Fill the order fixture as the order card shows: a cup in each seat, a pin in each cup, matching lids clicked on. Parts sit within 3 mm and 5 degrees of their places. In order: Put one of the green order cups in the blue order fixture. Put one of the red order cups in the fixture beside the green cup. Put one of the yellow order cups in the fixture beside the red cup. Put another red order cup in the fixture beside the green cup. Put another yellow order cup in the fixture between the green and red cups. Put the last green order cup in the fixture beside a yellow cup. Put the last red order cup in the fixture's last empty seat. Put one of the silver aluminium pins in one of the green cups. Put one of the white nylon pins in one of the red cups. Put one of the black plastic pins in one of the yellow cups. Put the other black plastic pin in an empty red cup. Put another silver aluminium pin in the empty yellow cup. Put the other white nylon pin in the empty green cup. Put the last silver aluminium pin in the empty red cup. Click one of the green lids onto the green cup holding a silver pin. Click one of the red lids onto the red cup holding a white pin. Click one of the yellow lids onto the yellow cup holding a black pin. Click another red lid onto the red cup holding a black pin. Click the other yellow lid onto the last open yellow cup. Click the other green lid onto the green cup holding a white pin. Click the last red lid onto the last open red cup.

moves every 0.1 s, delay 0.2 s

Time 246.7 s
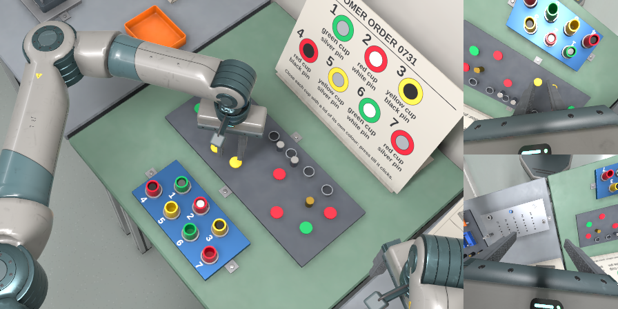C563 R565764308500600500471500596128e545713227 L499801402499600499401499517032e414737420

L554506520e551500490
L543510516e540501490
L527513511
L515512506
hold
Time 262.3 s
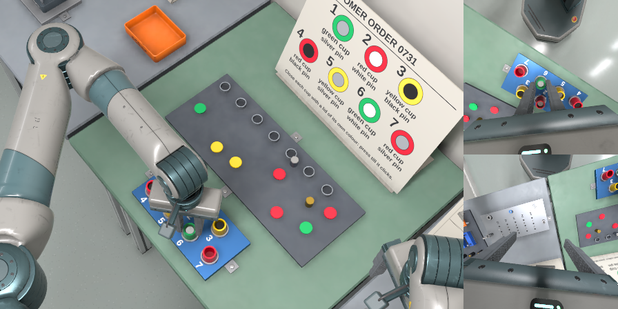C563 R565764308500600500471500596128e545714227 L476805360500600500401500517028e416739420

L535487525
L546491533
L552495538
L555497541
L556499542e530499496
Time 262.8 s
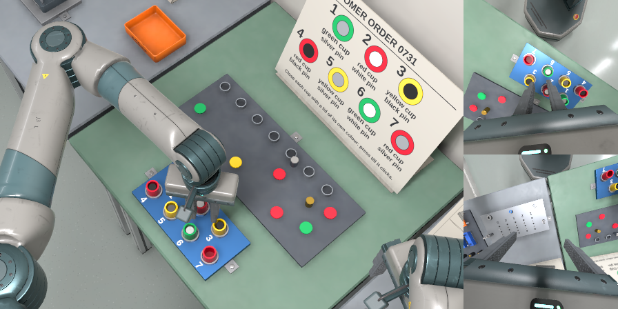C563 R565764308500600500471500596128e545714227 L485801367499600499401500517031e419737420

L557499542
L557499542
L557499542
L555500541
L553501539
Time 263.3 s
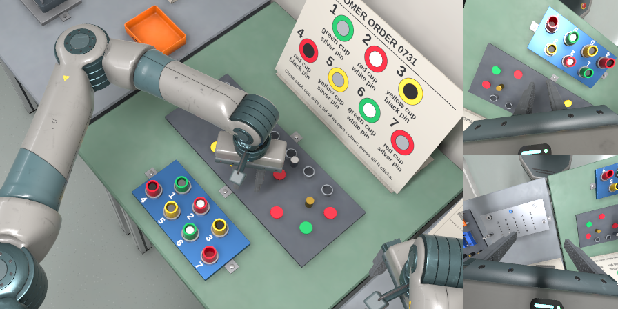C563 R565764308500600500471500596128e545713227 L508800384499600499401499517031e430737418

L547504535e536500489
L538509528
L527513520
L516513511
L507511505
